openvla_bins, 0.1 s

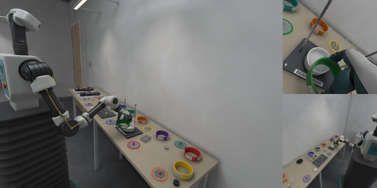R -141 224 1072, -7 96 26, 83 -9 55, 96, tips 15 -12 123, 24 103 125, 6 100 125, -10 43 56, -22 41 51. Base. Camera 609, 7 -96 -26

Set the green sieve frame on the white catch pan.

138 126 140 128 125 126 222 128 128 128 128 128 128 128 128 128 128 128 128 128 128 128 128 128 128
